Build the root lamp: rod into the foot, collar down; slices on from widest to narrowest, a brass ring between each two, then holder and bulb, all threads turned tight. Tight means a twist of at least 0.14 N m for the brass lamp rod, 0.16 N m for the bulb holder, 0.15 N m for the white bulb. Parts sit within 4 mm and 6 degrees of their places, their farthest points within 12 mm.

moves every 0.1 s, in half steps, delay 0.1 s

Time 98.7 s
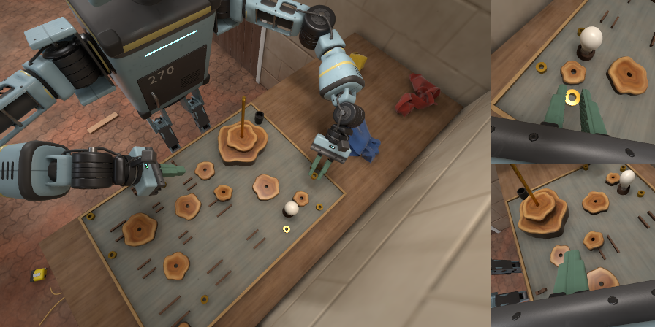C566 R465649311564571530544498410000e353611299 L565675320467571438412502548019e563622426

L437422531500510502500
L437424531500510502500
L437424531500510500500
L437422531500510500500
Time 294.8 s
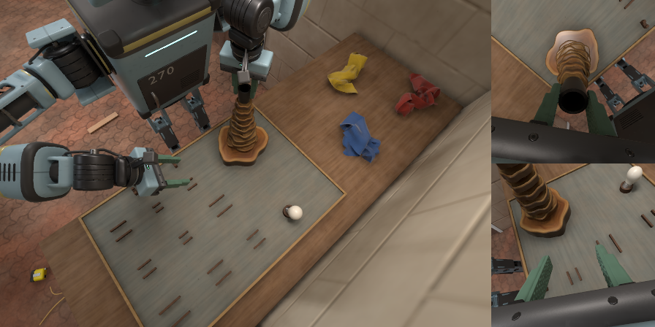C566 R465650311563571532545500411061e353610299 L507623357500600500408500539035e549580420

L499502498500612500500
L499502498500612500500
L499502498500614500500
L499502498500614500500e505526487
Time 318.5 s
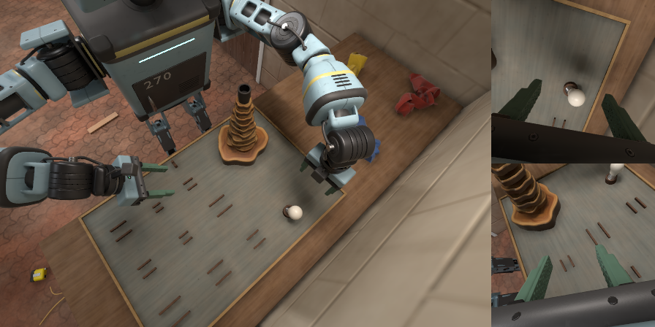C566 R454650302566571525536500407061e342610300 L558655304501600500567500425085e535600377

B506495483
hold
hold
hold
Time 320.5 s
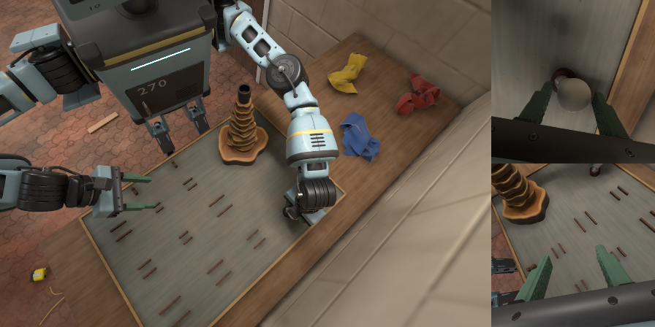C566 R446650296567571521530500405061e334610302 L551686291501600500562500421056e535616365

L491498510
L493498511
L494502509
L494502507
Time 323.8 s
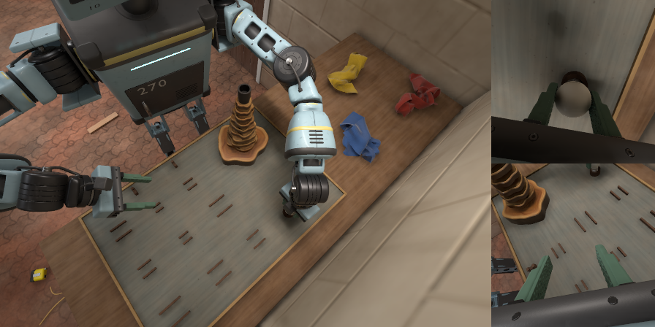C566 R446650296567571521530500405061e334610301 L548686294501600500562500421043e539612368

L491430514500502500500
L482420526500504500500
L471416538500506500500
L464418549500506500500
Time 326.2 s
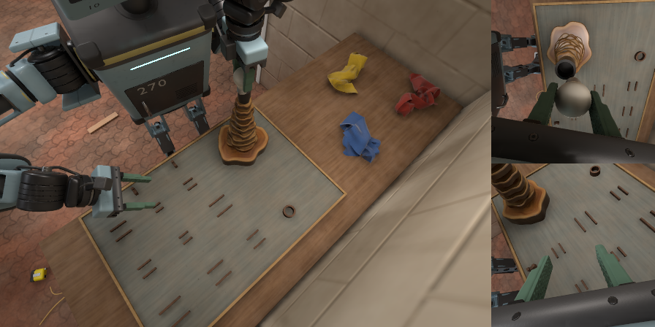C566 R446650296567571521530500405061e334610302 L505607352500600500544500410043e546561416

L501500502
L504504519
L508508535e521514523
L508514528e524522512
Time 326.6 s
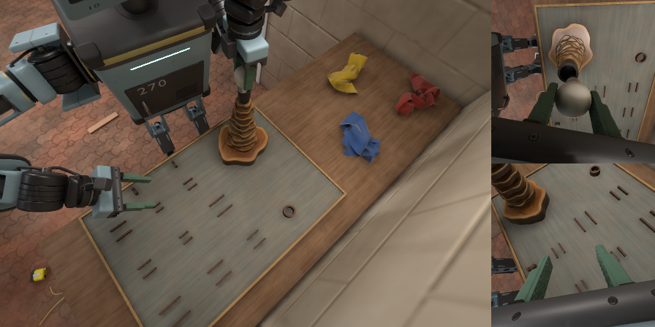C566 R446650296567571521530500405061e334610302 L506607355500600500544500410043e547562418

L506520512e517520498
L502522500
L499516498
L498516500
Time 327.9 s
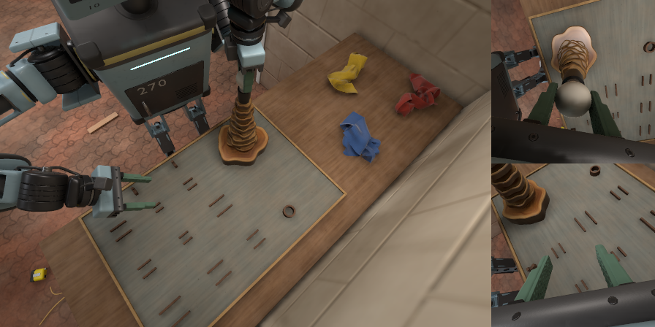C566 R446650296567571521530500405061e334610302 L506613357500600500518500402043e553568418

L500506500500612500500e515528481
L500506500500614500500
L500506500500614500500
L500506500500614500500
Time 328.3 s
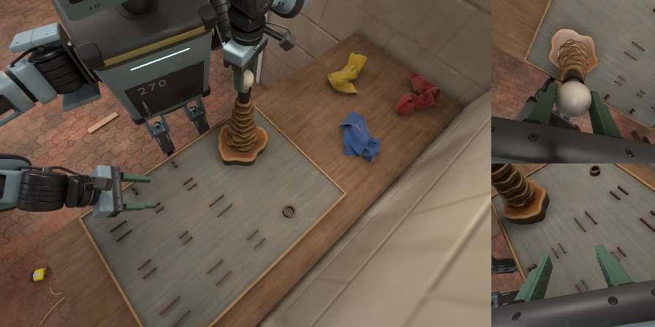C566 R446650296567571521530500405061e334610301 L506613357500600500439500420043e556574414

L500506500500612500500e511528480
L500506500500612500500
L500504500500614500500
L500504500502614500500e507528479
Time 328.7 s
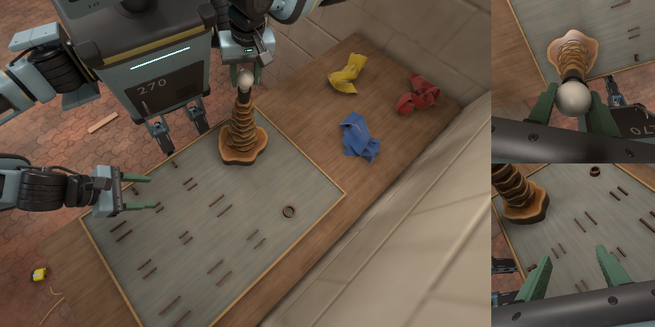C566 R446650296567571521530500405061e334610302 L506613357500600500400500493043e559581409

L500504500502614500500
L500504500500614500500
L500504500500614500500
L500504500500614500500e503530478
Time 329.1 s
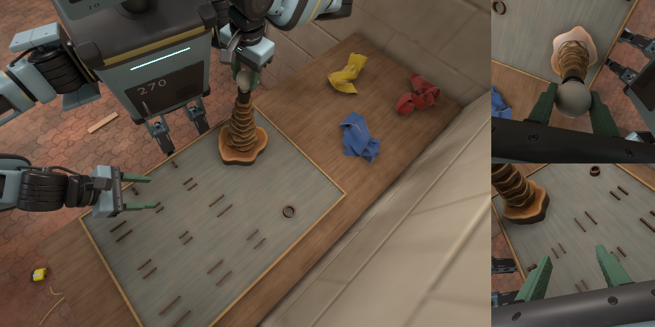C566 R446650296567571521530500405061e334610302 L506614357500600500429500571043e560587404

L500504500500614500500
L500504500502614500500
L500504500502614500500e500524482
L500504500500614500500e499508494
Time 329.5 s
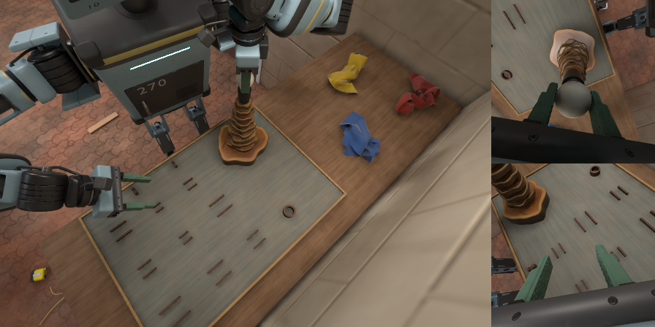C566 R446650296567571521530500405061e334610302 L506614357500600500507500600043e560594399

L500504500500614500500e500504498
L500504500500614500500e500504498
L500504500500614500500e500504498
L500504500500614500500e502504500
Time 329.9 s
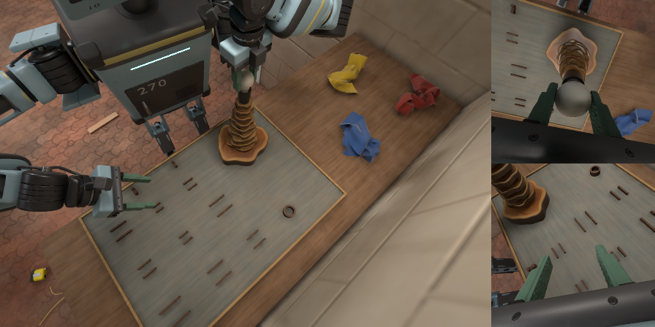C566 R446650296567571521530500405061e334610302 L506614357500600500580500560043e560595398

L500504500500614500500e500502500
L500504500500614500500e498498500
L500504500500614500500e500500500
L500504500500606500500e500504498
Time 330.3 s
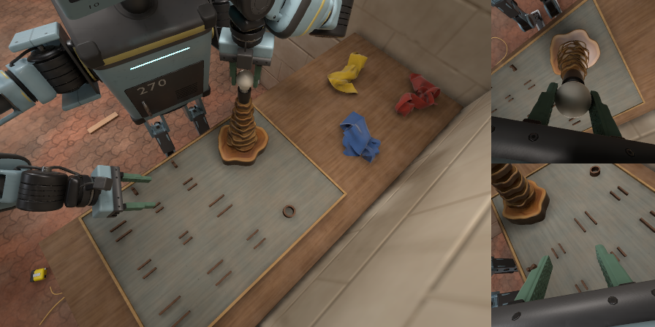C566 R446650296567571521530500405061e334610302 L506614357500600500598500479043e560595399

L500504500500566500500
hold
L500502500500504500500
hold
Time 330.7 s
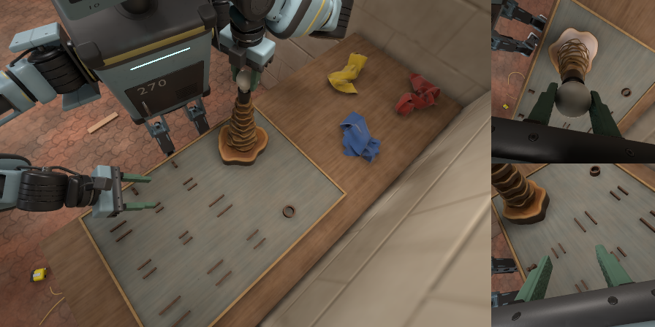C566 R446650296567571521530500405061e334610302 L506614357500600500582500443043e560596398

L500504500500496500510e499490506
L500504500500476500500e501482515
L500500500500450500500
L500498500500420500500e498474518
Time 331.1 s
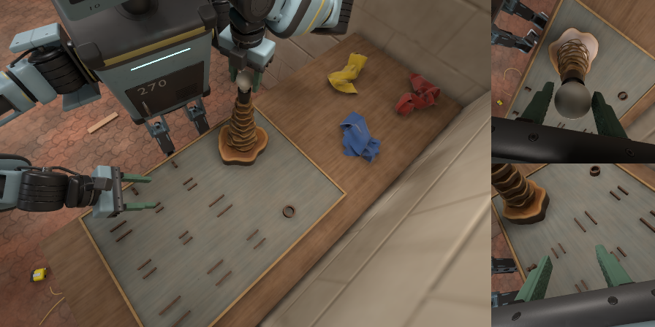C566 R446650296567571521530500405061e334610301 L506615357500600500589500454053e561594400

L500500500500396500500
L500500500500388500500e497466524
L500500500502386500500
L500498500500384500500e493466523
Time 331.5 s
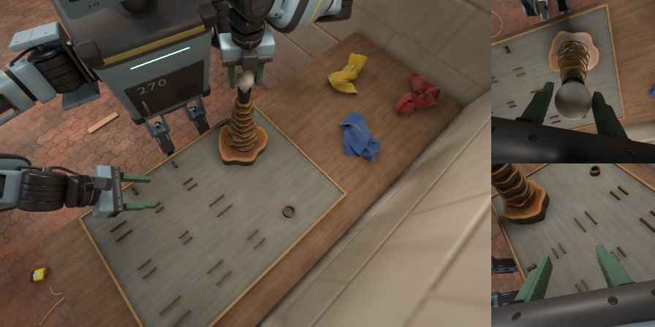C566 R446650296567571521530500405061e334610302 L506614357500600500596500529053e560588404

L500498500500384500500
L500498500500386500500
L500500500500386500500e491470522
L500500500498384500500
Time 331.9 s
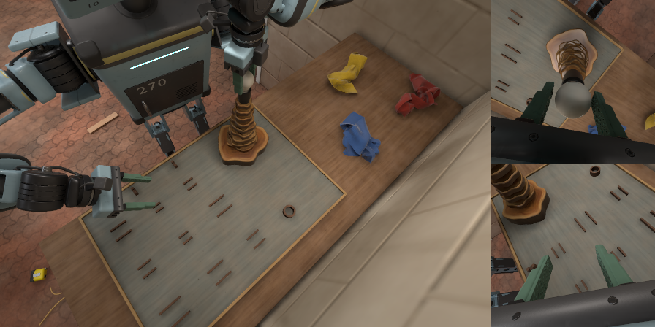C566 R446650296567571521530500405061e334610302 L506614357500600501538499592053e559582408

L498498500498384500500
L500498500500386500500e487468522
L500500500500386500500
L500500500500386500500e483468521
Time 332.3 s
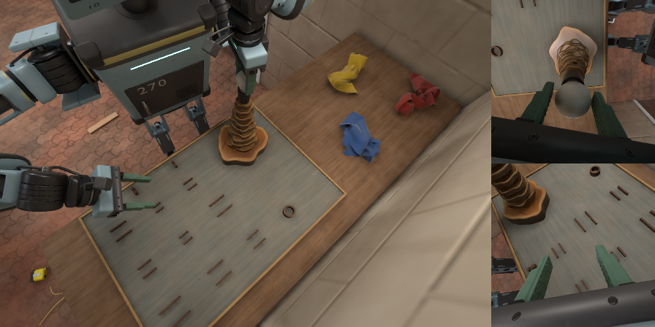C566 R446650296567571521530500405061e334610302 L506614357500600500453500588053e556575413

L500502500500386500500
L500500500500384500500
L500500500500386500500e477466519
L500500500500386498500
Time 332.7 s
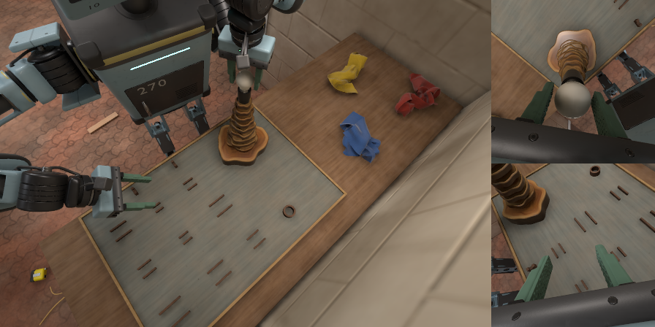C566 R446650296567571521530500405061e334610302 L506614357500600500402500520053e553568418

L498500500500384498500
L500500500500384500500e473468520
L500500500498386500500
L500500500499386498500
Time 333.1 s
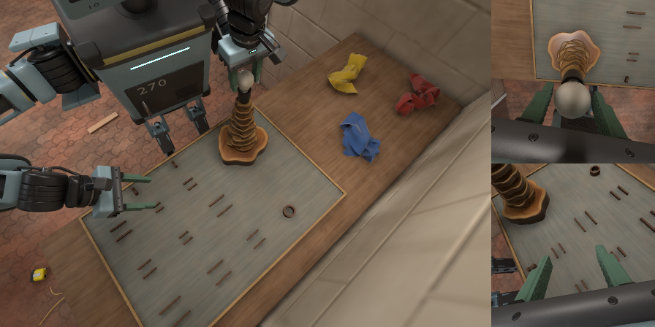C566 R446650296567571521530500405061e334610302 L506614357500600500422500437053e547561422

L500500500500386500500e486486507
L500500500500386500500e500500502
L502500500500386500500e502502500
L500500500500384500500e500500500
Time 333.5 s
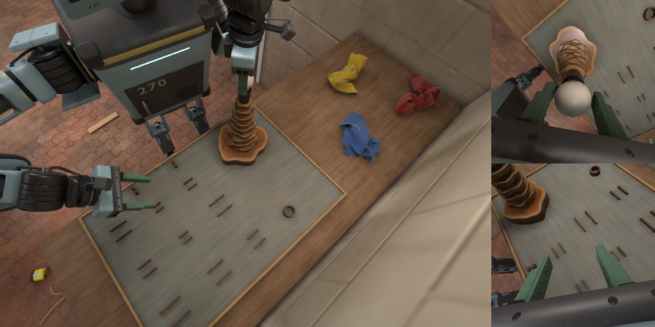C566 R446650296567571521530500405061e334610302 L506614357500600500498500400053e544557424

L500498500500392500500e500500500
L500500500500434500500
L500500500500478500500
hold
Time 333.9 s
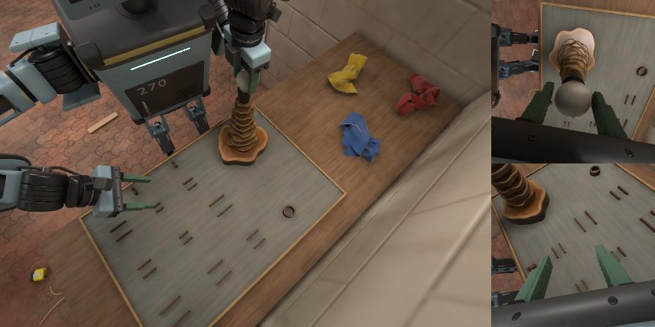C566 R446650296567571521530500405061e334610302 L506614357500600500557500418053e543557425

hold
L500500500500524500494e519518488
L500500500500552500500
L502502499500580500494
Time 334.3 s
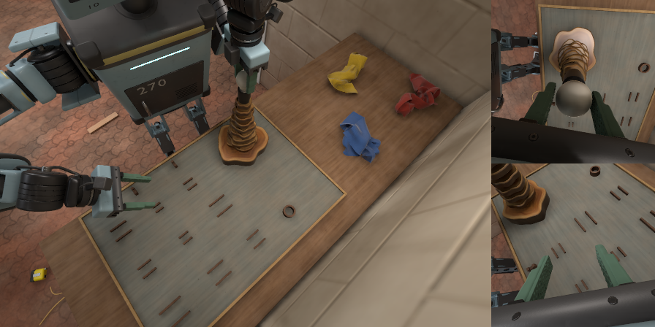C566 R446650296567571521530500405061e334610302 L506614357500600500546500411047e545558424

L500502500500602500500
L500502500500610500494
L500502500500612500500e521530482
L500502500500612500494
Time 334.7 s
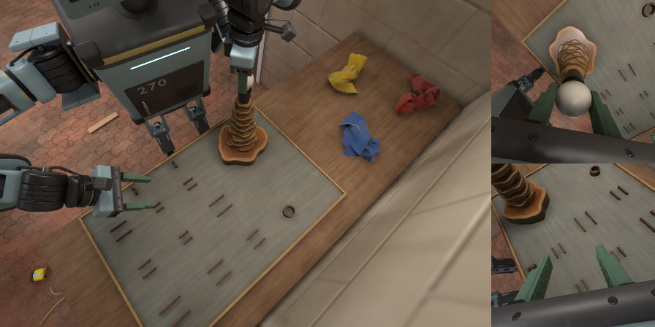C566 R446650296567571521530500405061e334610302 L506614357500600500472500404043e551565419

L500504500500612500500
L502504500500612500500e519530482
L502504500500612500500
L500504500500614500500
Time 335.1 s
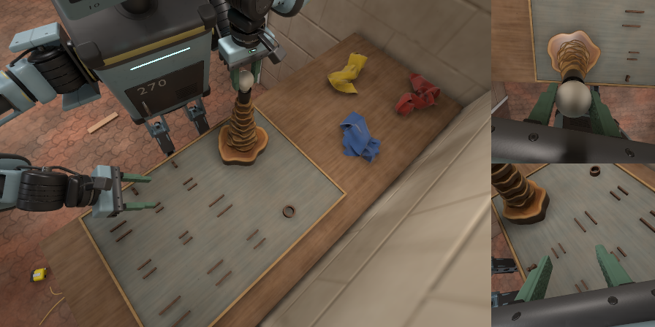C566 R446650296567571521530500405061e334610302 L506614358500600500409500458043e555572415

L500504500502612500500e513528480
L500504500502612500500
L500504500500612500500
L500504498500612500500e509530479
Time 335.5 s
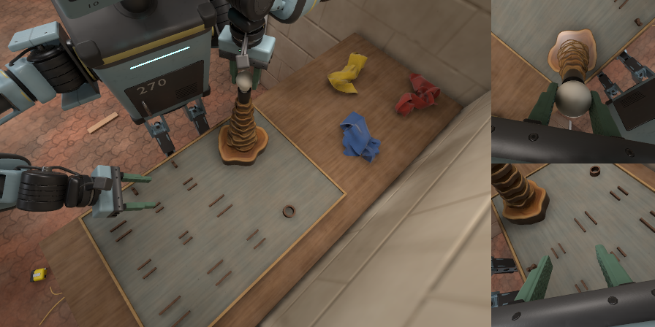C566 R446650296567571521530500405061e334610302 L507614358500600500409500542043e558578411

L500504498500612500500
L500504500500612500500e507530479
L500504500500614500500
L500504500500614500500e505526479
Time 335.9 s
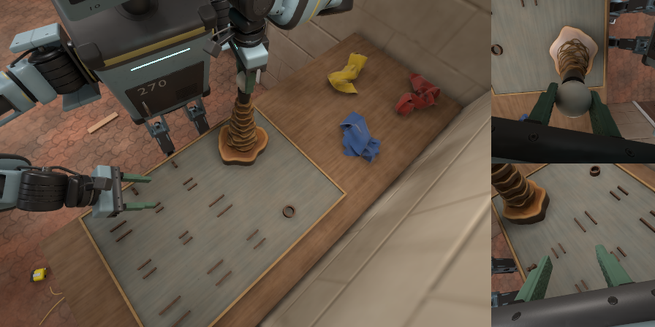C566 R446650296567571521530500405061e334610301 L507614358500600500472500596043e560585407

L500504498500612500500
L500504500500612500500
L500504500500612500500e501530478
L500504500500612500500
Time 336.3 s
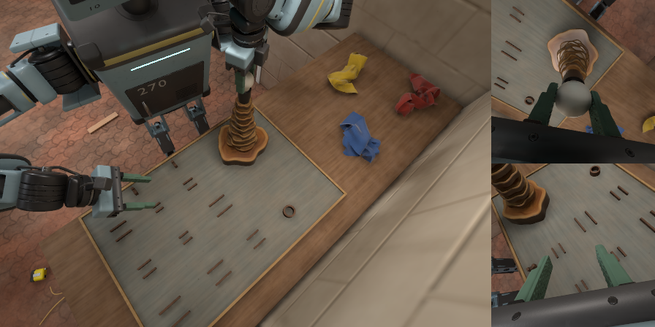C566 R446650296567571521530500405061e334610301 L507615357500600500554500584043e561592402

L500504500500612500500e498522481
L500504500500612500500e498508491
L500504500500612500500e500504498
L500504500500612500500e502504500
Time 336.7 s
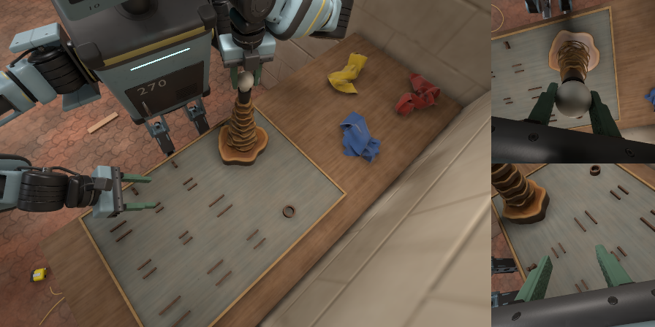C566 R446650296567571521530500405061e334610301 L506615357500600500599500515043e561596398

L500504500500606500500e500504498
L500504500500566500500
L500504500500522500500
hold
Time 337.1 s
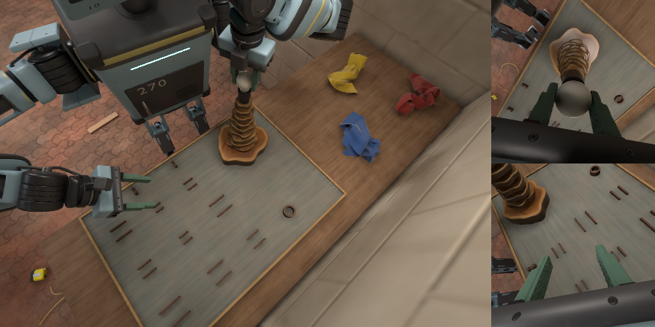C566 R446650296567571521530500405061e334610302 L506615357500600500589500455043e561597398

hold
L500504500500476500510e500478516
L500504500500446500500
L502502500500418500500
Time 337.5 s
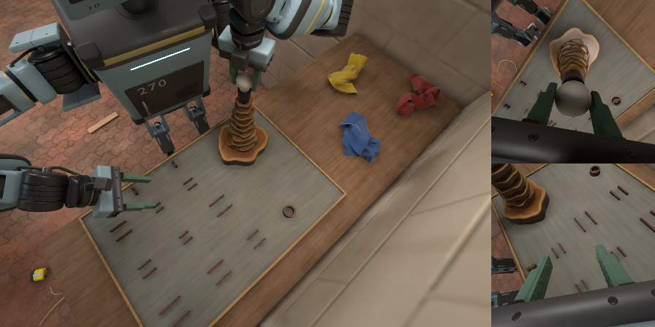C566 R446650296567571521530500405061e334610301 L506615357500600500594500466052e561595399

L500498500500398500500e495468519
L498498500500390500500
L500498500500388500500e497468522
L502500500500388500500
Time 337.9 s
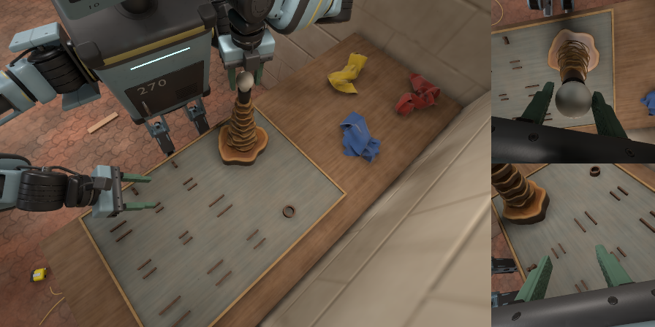C566 R446650296567571521530500405061e334610302 L506615357500600500591500541053e560589404

L500498500500388500500e495470523
L500500500500388500500
L500498500500388500500e493470523
L498496501498388500500
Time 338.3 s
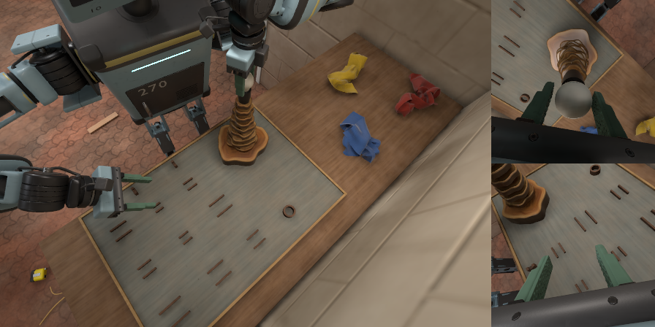C566 R446650296567571521530500405061e334611301 L507615357500600500528499596053e559583408

L500502502500388500500e491470522
L500504500500388500500
L500498498500388500500
L500500500500388500500e485470521
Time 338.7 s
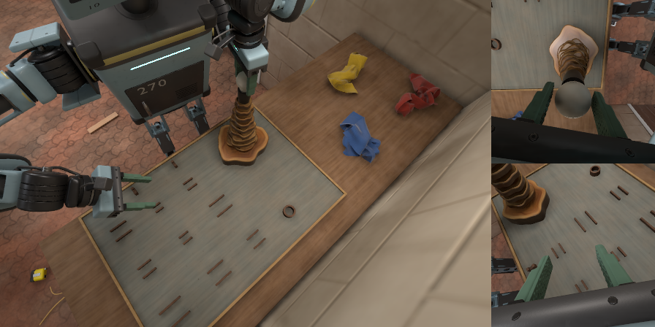C566 R446650296567571521530500405061e334610302 L507615357500600500446500584053e557576413

L500500500498388500500
L500498500498388500500
L500498500500388500500e481468520
L500502500500388500500
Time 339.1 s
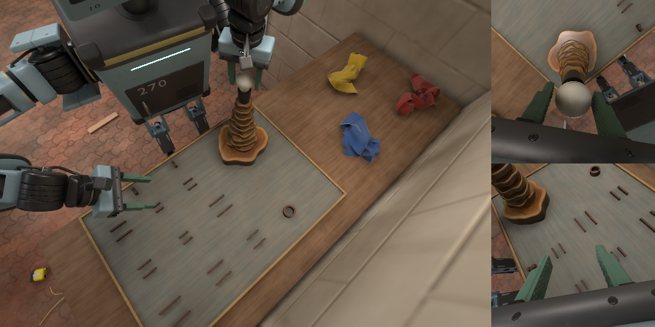C566 R446650296567571521530500405061e334610301 L507615357500600500401500514053e554570417

L500500500500388500500e475466519
L500500500500388500500
L500498500500388498500
L500502500500390500500e467466517
